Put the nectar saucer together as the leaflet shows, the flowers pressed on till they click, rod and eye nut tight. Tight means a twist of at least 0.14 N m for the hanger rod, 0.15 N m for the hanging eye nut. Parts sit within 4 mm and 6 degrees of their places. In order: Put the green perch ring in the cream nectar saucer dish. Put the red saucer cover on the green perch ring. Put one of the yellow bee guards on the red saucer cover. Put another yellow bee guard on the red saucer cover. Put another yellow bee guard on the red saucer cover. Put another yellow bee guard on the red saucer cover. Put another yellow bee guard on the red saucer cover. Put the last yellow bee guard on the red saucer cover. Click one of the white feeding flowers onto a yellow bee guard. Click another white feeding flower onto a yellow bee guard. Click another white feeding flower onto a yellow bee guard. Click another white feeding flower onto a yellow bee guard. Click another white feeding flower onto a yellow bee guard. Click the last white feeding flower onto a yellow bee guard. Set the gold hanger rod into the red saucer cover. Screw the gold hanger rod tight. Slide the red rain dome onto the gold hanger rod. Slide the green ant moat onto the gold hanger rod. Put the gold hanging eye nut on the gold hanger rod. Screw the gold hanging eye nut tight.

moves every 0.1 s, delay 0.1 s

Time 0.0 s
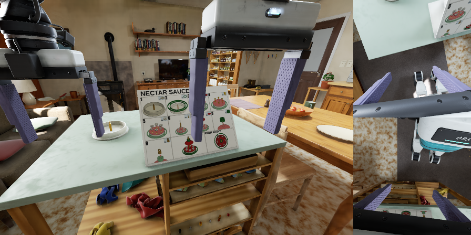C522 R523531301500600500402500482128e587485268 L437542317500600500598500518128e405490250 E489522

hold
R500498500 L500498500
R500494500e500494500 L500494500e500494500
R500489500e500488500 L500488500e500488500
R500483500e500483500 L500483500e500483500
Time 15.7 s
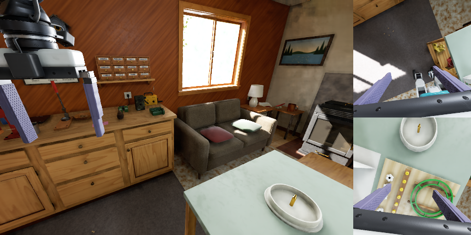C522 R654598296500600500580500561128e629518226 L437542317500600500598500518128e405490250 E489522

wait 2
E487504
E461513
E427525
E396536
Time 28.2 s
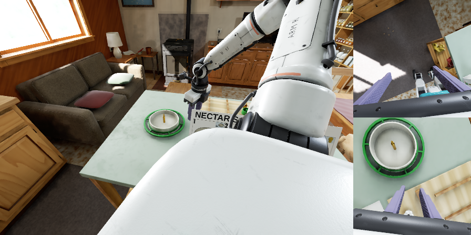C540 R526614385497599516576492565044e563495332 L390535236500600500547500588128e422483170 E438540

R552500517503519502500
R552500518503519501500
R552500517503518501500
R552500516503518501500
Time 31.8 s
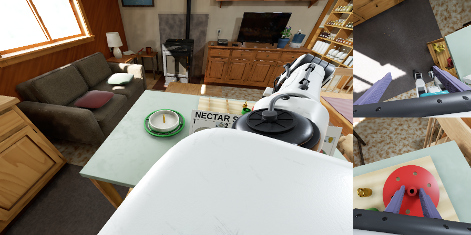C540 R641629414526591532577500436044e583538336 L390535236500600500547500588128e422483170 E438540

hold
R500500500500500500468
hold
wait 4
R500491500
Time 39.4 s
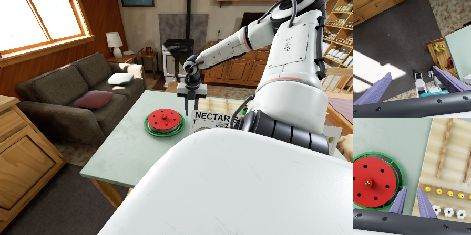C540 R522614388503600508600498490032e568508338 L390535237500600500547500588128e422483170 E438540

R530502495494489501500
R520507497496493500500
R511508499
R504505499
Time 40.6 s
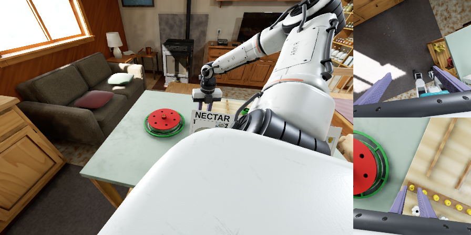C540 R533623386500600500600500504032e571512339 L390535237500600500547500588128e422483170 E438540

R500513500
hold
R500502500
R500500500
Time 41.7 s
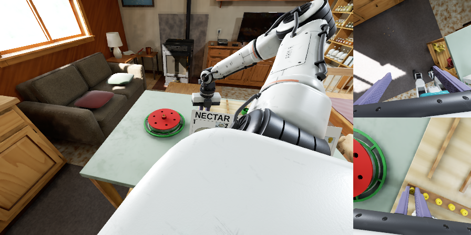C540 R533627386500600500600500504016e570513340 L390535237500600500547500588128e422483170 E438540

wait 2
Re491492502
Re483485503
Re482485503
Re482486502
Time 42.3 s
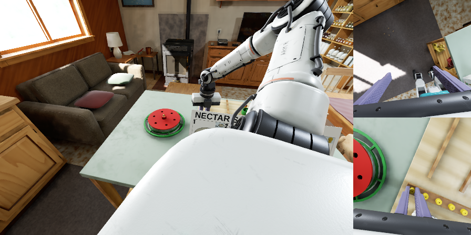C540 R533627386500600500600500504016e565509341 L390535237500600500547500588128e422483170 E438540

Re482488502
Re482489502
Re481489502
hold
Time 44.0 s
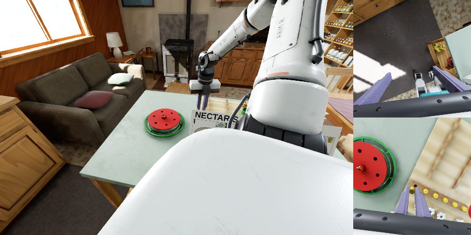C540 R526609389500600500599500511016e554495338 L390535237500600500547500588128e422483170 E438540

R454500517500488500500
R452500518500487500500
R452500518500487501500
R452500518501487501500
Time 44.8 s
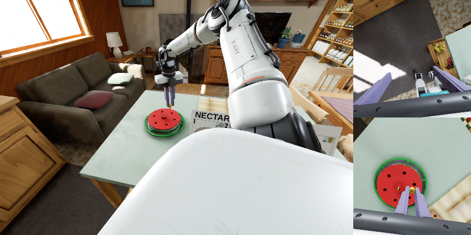C540 R485610405501600499588500548016e526512351 L390535237500600500547500588128e422483170 E438540

R470511511501493501500
R483513506
R493510503
R498504501
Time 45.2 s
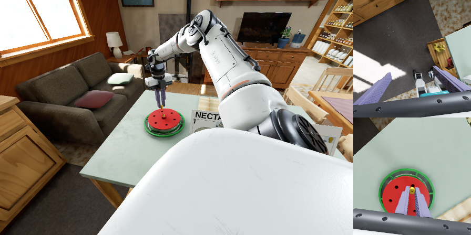C540 R476615408500600500585500553016e517518352 L390535236500600500547500588128e422483170 E438540

hold
hold
R500501501
R502506501
R503510502499499500500
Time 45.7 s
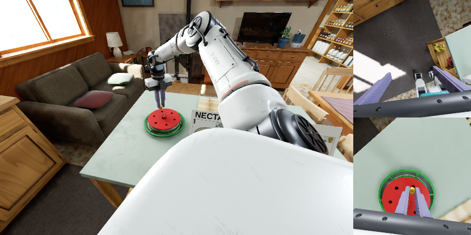C540 R476616408500600500585500553016e517519352 L390535236500600500547500588128e422483170 E438540

R502512502
R500512500
R500512500
R500511500
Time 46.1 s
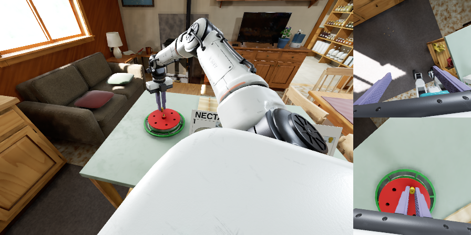C540 R477621409500600499584500554016e516522353 L390535237500600500547500588128e422483170 E438540

R500507500
hold
hold
R500501500500500500511
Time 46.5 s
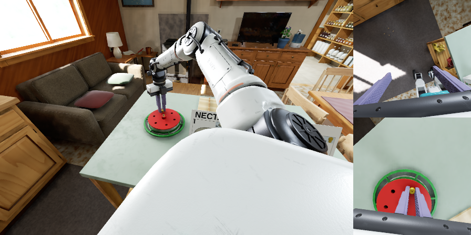C540 R477623409500600500584500554016e516523353 L390535237500600500547500588128e422483170 E438540

hold
hold
hold
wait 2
R500498500
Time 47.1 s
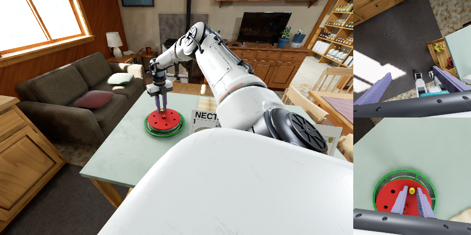C540 R477623409500600499584500554027e516523353 L390535236500600500547500588128e422483170 E438540

R500492500
R501485500
R505480498
R512479496500501500505
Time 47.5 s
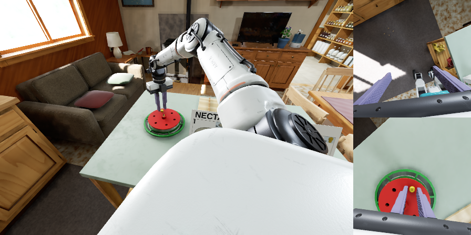C540 R478618408500600500584500554027e518520353 L390535236500600500547500588128e422483170 E438540

R525486491
R539495487500500500500
R546499484
R548500482e544484491
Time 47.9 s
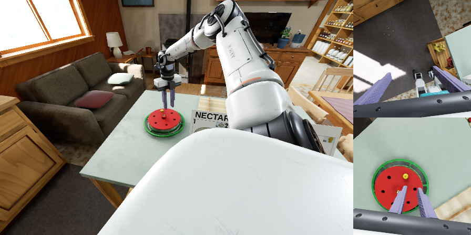C540 R493614403499600500585500553032e535512351 L390535237500600500547500588128e422483170 E438540

R548500482e540485488
R548500482e537486486
R549500482e533485484
R550500482e528484482
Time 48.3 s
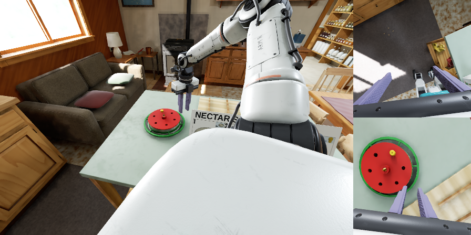C540 R514614395499600500584501553032e552505345 L390535237500600500547500588128e422483170 E438540

R549500483
R548500483
R548499484500500499500
R544501484
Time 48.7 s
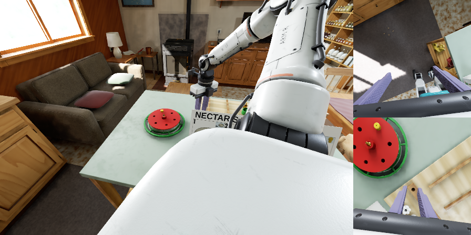C540 R535614387499600500584501554032e562499336 L390535236500600500547500588128e422483170 E438540

R531505489
R517508494
R507507498
hold
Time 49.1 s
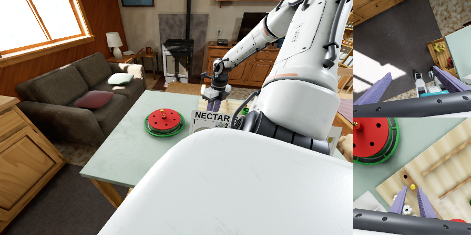C540 R544617384499600500584501554032e566498333 L390535237500600500547500588128e422483170 E438540

R501500500
hold
hold
R500505500
R500510500
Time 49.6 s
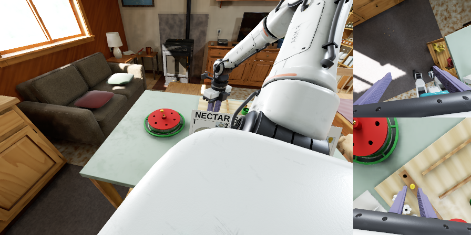C540 R544618384500600500584500553032e566498334 L390535237500600500547500588128e422483170 E438540

R501516500
R502519501
R501517500
R500512500
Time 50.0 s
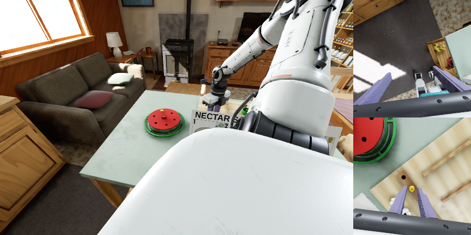C540 R545625384500600500585500553032e565502337 L390535236500600500547500588128e422483170 E438540

R500507500
R500502500
hold
R500500500500500500468
R500500500
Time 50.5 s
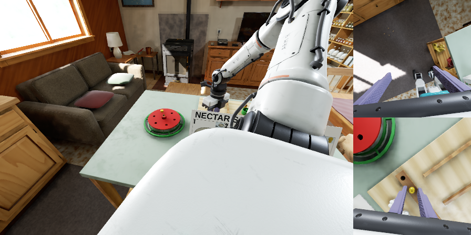C540 R545627384500600500584500553032e565503338 L390535237500600500547500588128e422483170 E438540

hold
hold
hold
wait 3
R500492500
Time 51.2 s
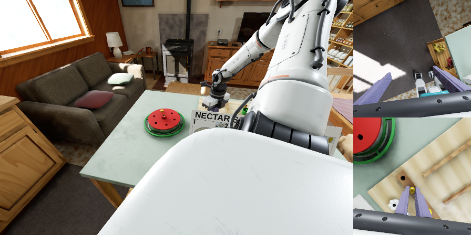C540 R545627384500600500584500553017e565503338 L390535237500600500547500588128e422483170 E438540

R500482500
R499470500
R496463500
R483469503499497500500
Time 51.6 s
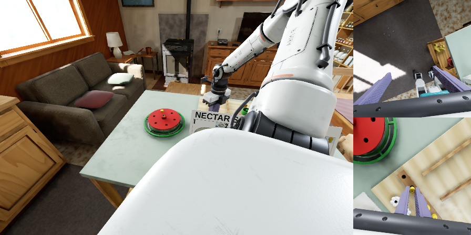C540 R544617384500600501585500553017e566497332 L390535237500600500547500588128e422483170 E438540

R469480505499494500500
R458492507500492499500
R451498509500490500500
R447500509500489501500
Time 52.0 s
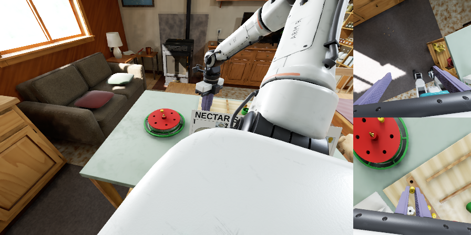C540 R530609386501600500579499562017e560497336 L390535237500600500547500588128e422483170 E438540

R447500510500489501500
R447501509500490501500e474513519
R446500509501490501500
R446499510501490501500
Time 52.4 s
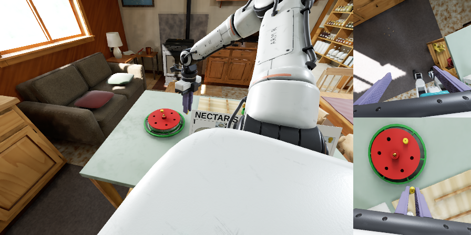C540 R506610390501600499568500573017e548504345 L390535237500600500547500588128e422483170 E438540

R447499510501490501500
R447500510500489501500
R447500509500489501500
R450504509501490501500
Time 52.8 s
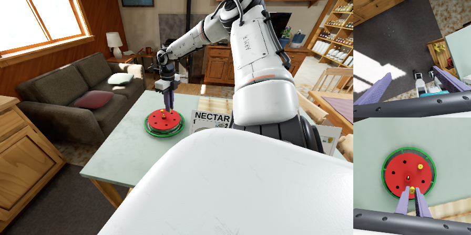C540 R483610395501600499555500583017e530509350 L390535237500600500547500588128e422483170 E438540

R455508508501492501500
R470512505501495501500
R484513503
R493508502
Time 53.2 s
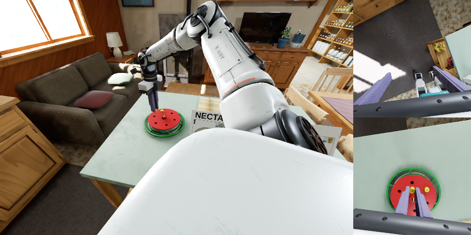C540 R468614397501600500547500588017e516515351 L390535237500600500547500588128e422483170 E438540

R498502501
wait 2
R500500500
R500501500
R500506500
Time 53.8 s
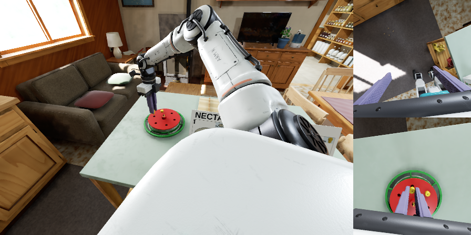C540 R467615398500600500547500588017e516516351 L390535237500600500547500588128e422483170 E438540

R500510501499500501500
R500512501
R501512500
R500511500
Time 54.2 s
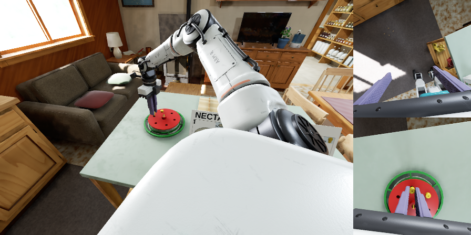C540 R467620398500600499547501588017e515518352 L390535237500600500547500588128e422483170 E438540

R500511500
R499507500
hold
R500500500
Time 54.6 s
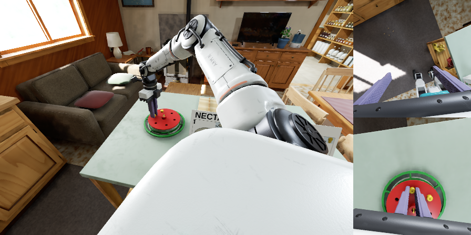C540 R467623398499600499547501588017e514520352 L390535237500600500547500588128e422483170 E438540

hold
R500500500500500500510
hold
hold
hold
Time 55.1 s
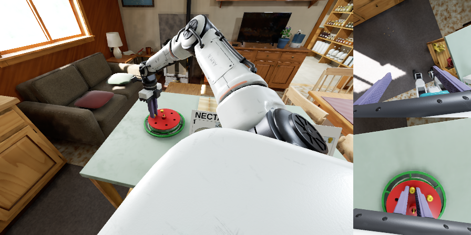C540 R467623398499600499547501588027e514520352 L390535237500600500547500588128e422483170 E438540

R500499500
R500492500
R501484500
R508479499
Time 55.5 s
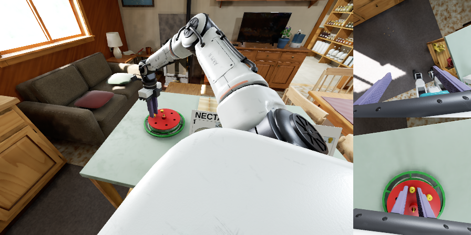C540 R467620398499600499547501588027e515518352 L390535236500600500547500588128e422483170 E438540

R517480497500500500505
R532488495
R546496492
R553500491500500499500
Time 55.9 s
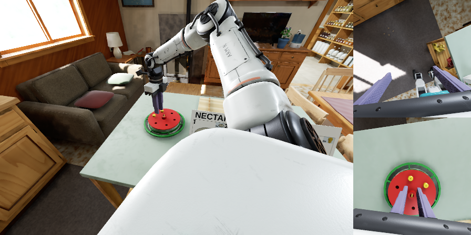C540 R480614396499600500547501588032e530512351 L390535237500600500547500588128e422483170 E438540

R554500490
R554500490e546493489
R554500490e541491486
R555500490500499499500e536488483
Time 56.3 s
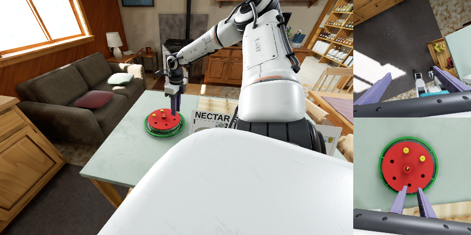C540 R503614391499600500547500588032e551508346 L390535236500600500547500588128e422483170 E438540

R556500490e529485481
R556500490
R555500491
R555500491
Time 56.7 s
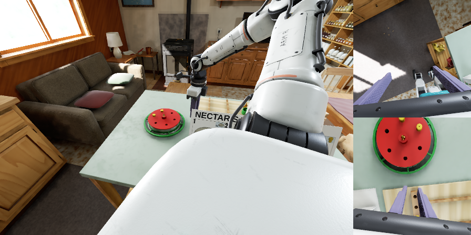C540 R527614386499600501546500589032e563502337 L390535236500600500547500588128e422483170 E438540

R555499491
R554499491
R550501491
R535506493
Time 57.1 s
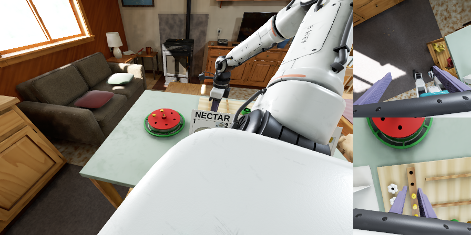C540 R550614382499600501546500589032e572498329 L390535237500600500547500588128e422483170 E438540

R521509497
R509506499
R502502500
hold
